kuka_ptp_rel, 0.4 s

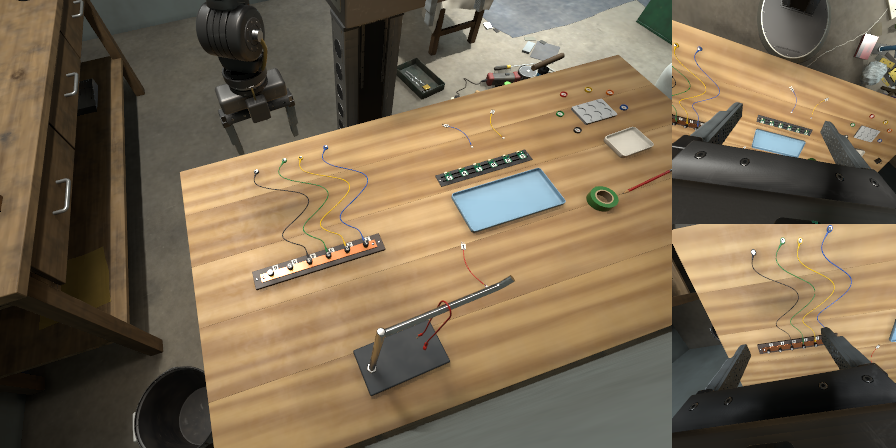R joints -26 126 22 115 -64 24 136, 434 -468 259, 5 2 -100, 0 100 2, 99. L joints 144 0 -105 124 -45 36 -138, 318 -3 321, 0 0 -100, 0 100 0, 110. Torso joints 721. Base. Camera 946 -508 771, -48 15 -87, 38 93 -5

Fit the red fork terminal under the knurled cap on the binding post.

R: PTP_REL {A1 7.94, A2 -13.20, A3 -3.51, A4 1.33, A5 2.76, A6 -9.51, A7 -6.06}
R: GRIP(83.0)
L: PTP_REL {A1 -0.08, A2 0.23, A3 -0.14, A4 0.12, A5 0.00, A6 -0.09, A7 -0.18}
